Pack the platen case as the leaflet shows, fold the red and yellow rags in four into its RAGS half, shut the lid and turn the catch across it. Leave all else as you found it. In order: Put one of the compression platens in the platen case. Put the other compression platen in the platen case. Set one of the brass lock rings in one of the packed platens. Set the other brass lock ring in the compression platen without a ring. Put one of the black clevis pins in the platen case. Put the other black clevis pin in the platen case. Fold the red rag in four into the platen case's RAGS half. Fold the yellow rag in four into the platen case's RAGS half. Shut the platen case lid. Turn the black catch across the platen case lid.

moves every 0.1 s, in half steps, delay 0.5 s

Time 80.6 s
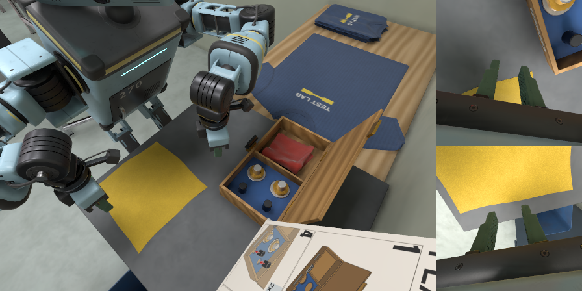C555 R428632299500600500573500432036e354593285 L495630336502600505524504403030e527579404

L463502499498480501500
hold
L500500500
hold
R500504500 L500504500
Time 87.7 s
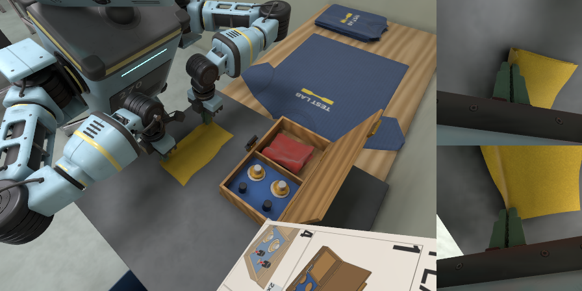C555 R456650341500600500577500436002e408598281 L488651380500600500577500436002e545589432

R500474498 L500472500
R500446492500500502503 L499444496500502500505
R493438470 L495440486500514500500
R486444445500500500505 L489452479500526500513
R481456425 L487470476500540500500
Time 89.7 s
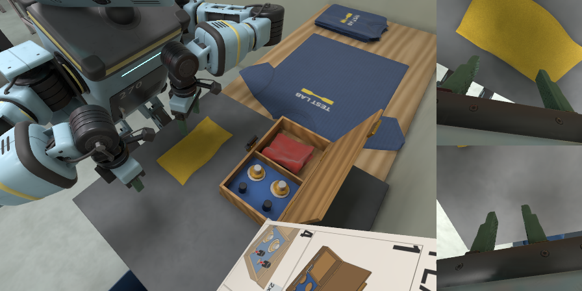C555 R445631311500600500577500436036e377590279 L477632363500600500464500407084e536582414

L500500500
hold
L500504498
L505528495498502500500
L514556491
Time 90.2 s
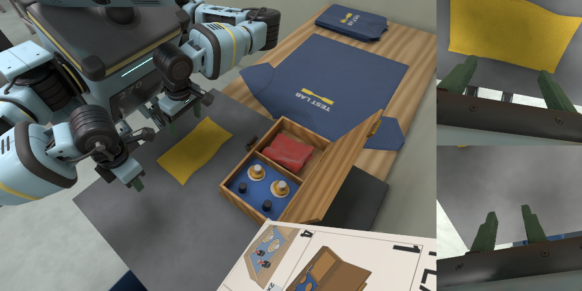C555 R445631311500600500577500436036e377590279 L475630358500600501436501423090e532583409

L519576488500504502500
L518586486
L510580492
L502564499
L500540500
L500520500
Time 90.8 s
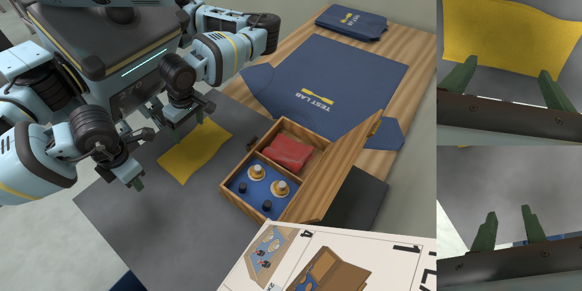C555 R445630311500600500577500436036e377590279 L477638357500600500435500424090e533586410

L500514500
L500512500
hold
hold
L500512500500500500490
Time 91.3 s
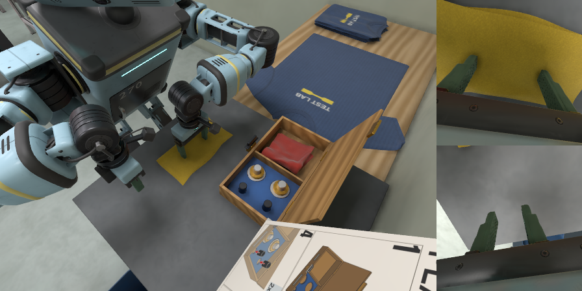C555 R445630311500600500577500436036e377590279 L479654355500600500434500425090e534597410

hold
hold
L500512500500500500497
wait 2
L502512500500500502490
L502512500500502502500
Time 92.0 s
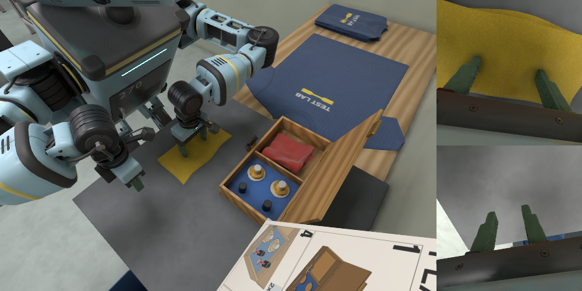C555 R445630311500600500577500436036e377590279 L479654355500600499434500425081e534597410

L500512500500502500490
L500512500500500500490
L500512500500498500490
L500512502500500500490
L500512502500502502490
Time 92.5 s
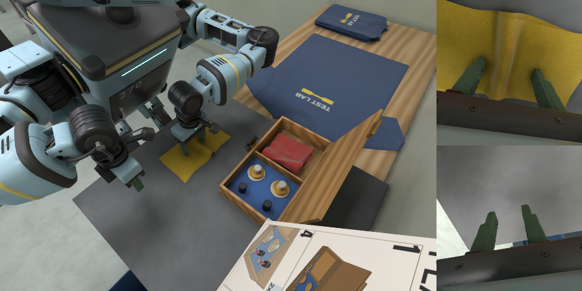C555 R445630311500600500577500436036e377590279 L479654355500600499434499425068e534597410

L501512502501500502490
L500512500502498500490
L500512500500500500490
L500512500500502500490
L500512500500500500490
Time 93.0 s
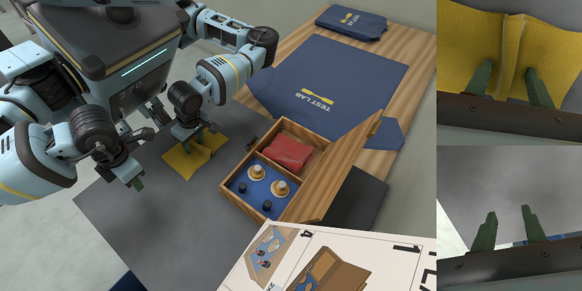C555 R445630311500600500577500436036e377590279 L479654355500600499434499425042e534597410

L500512500500498500490
L501512502500500500490
L501512502502502500494
L501512502502502500495
hold
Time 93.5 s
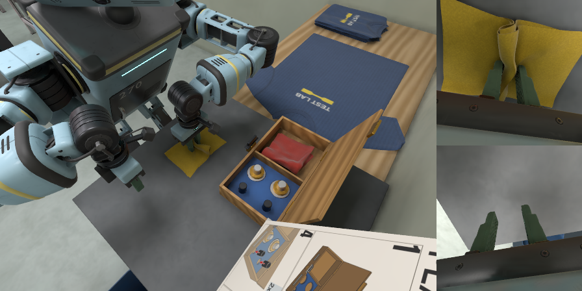C555 R445630311500600500577500436036e377590279 L479654355500600499433499426020e534597410

hold
L502482500
L502450500500500500490
L500420500
L500404502
L500398500
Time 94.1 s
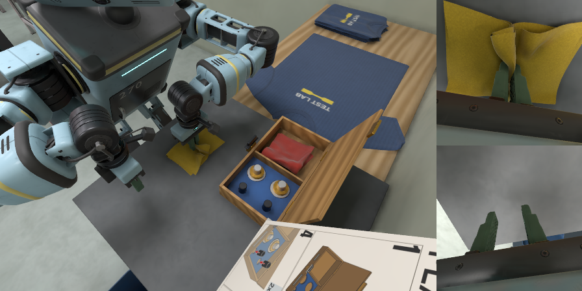C555 R445630311500600500577500436036e377590279 L479654355500600499433499426005e534597410

L506400501
L526410512
L549426528e522456546
L569454539e529454567
L582478544e536470581
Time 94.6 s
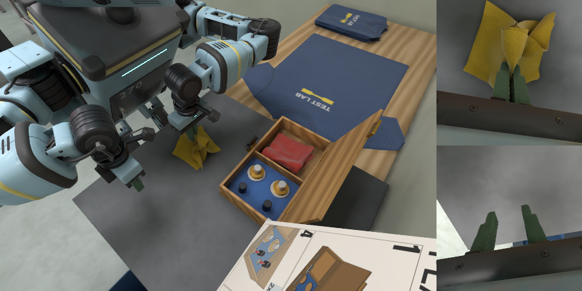C555 R445630311500600500577500436036e377590278 L479638355500600499433499426003e534589410

L587490548502500500500
L587494550
L587496550
L587494548
L590496546e516496580
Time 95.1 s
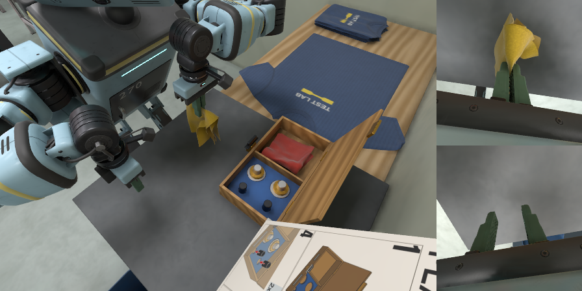C555 R445631311500600500577500436036e377590278 L488617360500600499433499426003e538576420

L591496540e508484576
L593496531e506496561
L596498521e505508540
L599500509500498500500e503508521
L600500495500496500500
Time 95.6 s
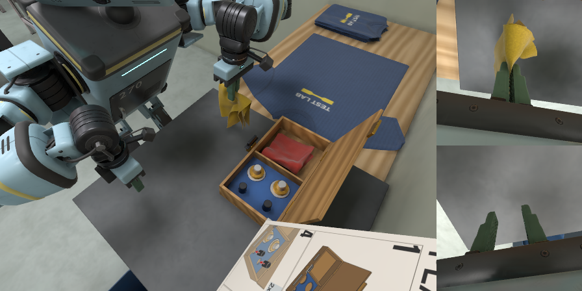C555 R445631311500600500577500436036e377590279 L513615374500600499433499426003e546578442

L599504483
L597506474500498498500
L596504470500496498500
L592504469
L579504472500498498500
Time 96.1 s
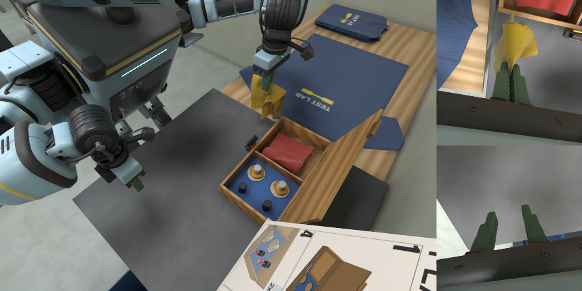C555 R445630311500600500577500436036e377590279 L539614381499600499433499426003e548577456

L559504477
L532502485
hold
hold
hold
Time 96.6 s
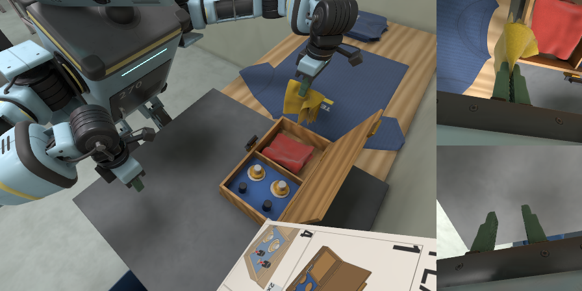C555 R445631311500600500577500436036e377590279 L566615375499600500435499424003e548579447

hold
hold
hold
hold
hold
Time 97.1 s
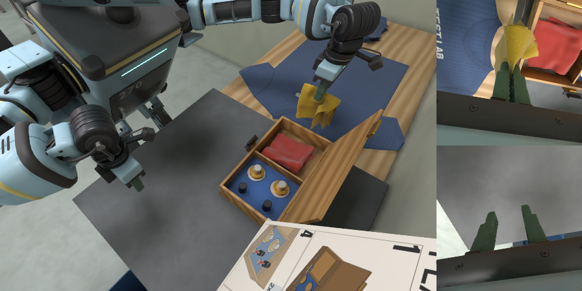C555 R445630311500600500577500436036e377590279 L574615371500600500436500423003e546579441

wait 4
L499504498
L494522482503498497500
L486542466508498492500
L475556449513500489500
L467560441515500487500
L459560439515500487500
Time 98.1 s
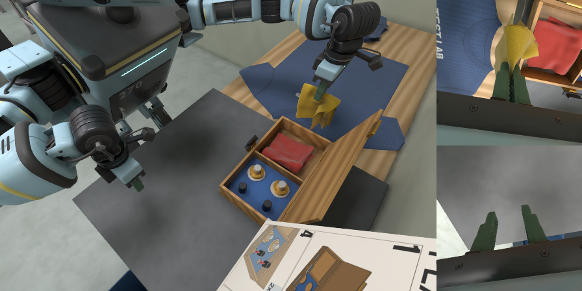C555 R445631311500600500577500436036e377590279 L574615371500600500436500423003e546579441

L453554437516500485500
L454546442515500487500
L457542447513500489500
L463540456511500490500
L472536464508500492500
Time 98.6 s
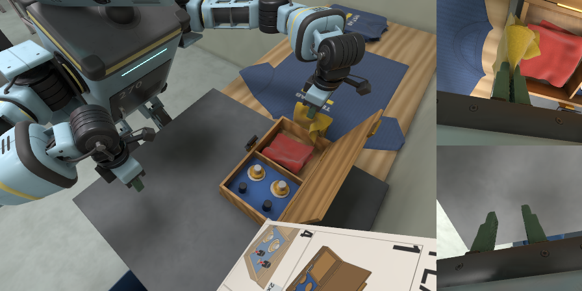C555 R445631311500600500577500436036e377590279 L569627361507599509437511423003e544582430

L478532472
L482528479500502498515
L490518489500502500500
L499504498502502500500
hold
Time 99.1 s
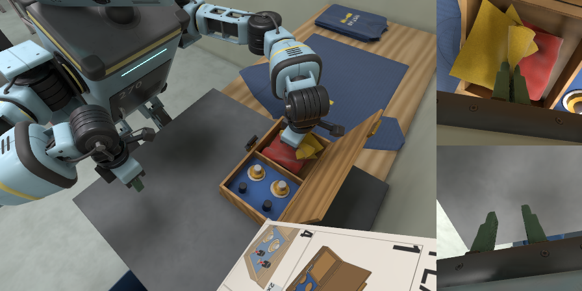C555 R445631311500600500577500436036e377590279 L557640346518596522439528426003e534588410

hold
hold
L489486487498500500500
L479472474498500501500
L476456472495500503500
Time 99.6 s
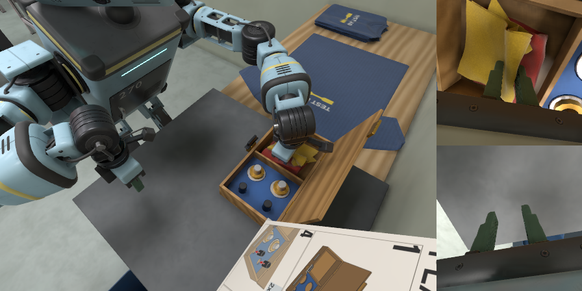C555 R445630311500600500577500436036e377590279 L553646342520595524439531427018e530591405

L481444477490500506500
L493426488485500513500
L507416498479496518506
L516428500472482512500
L519450496468464505511
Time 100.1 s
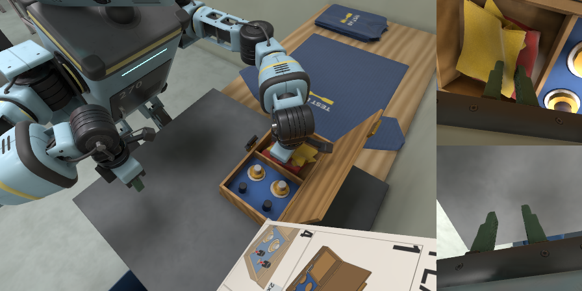C555 R445630311500600500577500436036e377590279 L551642339520595523439530427018e528589402

L522462495465450500500
L526464494462444497509e536482556
L532460493462442497500e531486559
L534456496462440497509e527492550
L536454494462440497500e522490546
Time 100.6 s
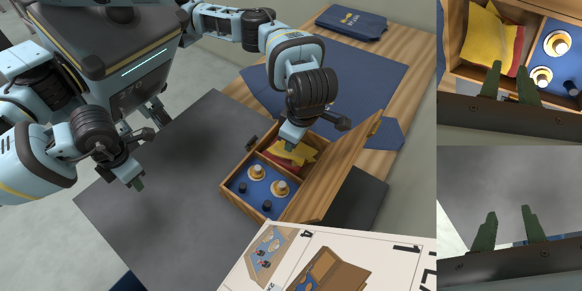C555 R445630311500600500577500436036e377590279 L550623336509599508441511420024e530580407

L538458497462440497508
L538450495460440495500
L538452497462440497509
L537452499462440497500
L537454499462442497506
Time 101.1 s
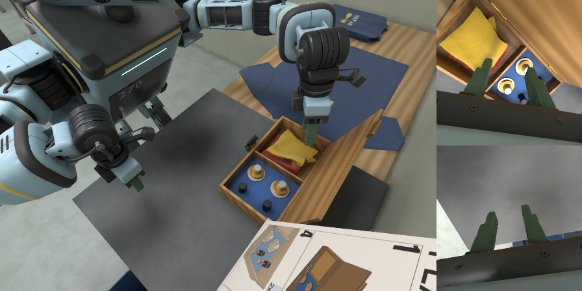C555 R445630311500600500577500436036e377589279 L558612334515596478489479403052e538577421

L538460497466448496500
L537466492474458498500
L540476481486476499500
L541484473496492499500
L526492479
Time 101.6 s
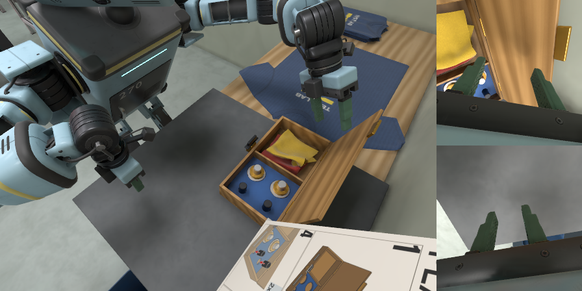C555 R445630311500600500577500436036e377590278 L568599333537584459539446425069e542574430

L508498494
hold
hold
L511518488500502500495
L522534478500502500489
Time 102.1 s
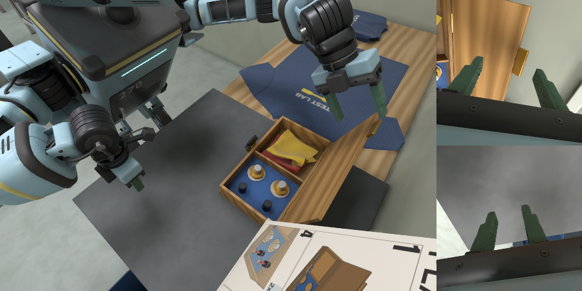C555 R445631311500600500577500436036e377590278 L579591329551575457557433452075e540572427

L526542477500502500500
L521536480500502498488
L498520501499502498500
L470506524
L450498546497500497500
